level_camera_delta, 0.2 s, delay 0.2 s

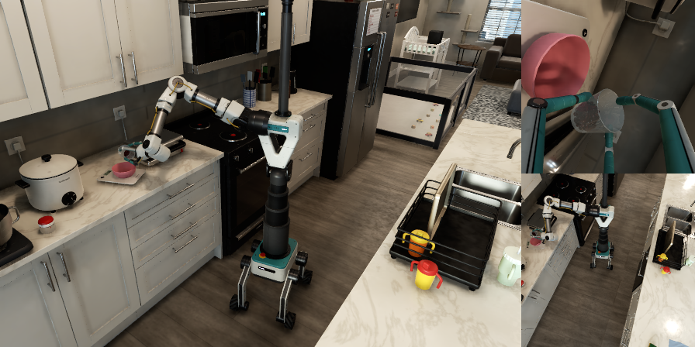R -725 904 1854, -83 24 50, -14 -96 24, 57, tips 0 -40 199, 20 11 197, -35 22 200. Base. Camera 1051, 1 48 88, 100 -3 0

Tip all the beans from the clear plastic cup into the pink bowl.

R503507520511502497485t500512498i500500500m512483497 B500500500
